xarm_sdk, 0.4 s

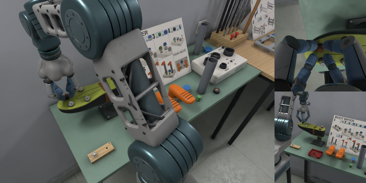R 648 76 194, 0 0 -100, -80 -60 1, 23, tips 0 -21 157, 21 0 157, 0 21 157, -21 0 157. Base. Camera 123 151 677, 56 -43 -71, -59 -81 2
arm.set_servo_cartesian([648.3, 76.1, 194.3, 179.7, -0.1, -52.8])
arm.set_gripper_position(124)
arm.move_thumb(0.0, -21.4, 157.1)
arm.move_index(21.1, 0.0, 157.3)
arm.move_middle(0.0, 21.0, 157.3)
arm.move_ring(-21.2, 0.0, 157.4)
base.move(0.0, 0.0, 0.0)

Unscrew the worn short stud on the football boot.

arm.set_servo_cartesian([648.4, 75.9, 185.6, 179.9, -0.1, -52.9])
arm.move_thumb(0.0, -20.6, 157.2)
arm.move_index(21.1, 0.0, 157.2)
arm.move_middle(0.0, 21.3, 157.4)
arm.move_ring(-21.3, 0.0, 157.4)
base.move(-0.1, 0.0, 0.0)
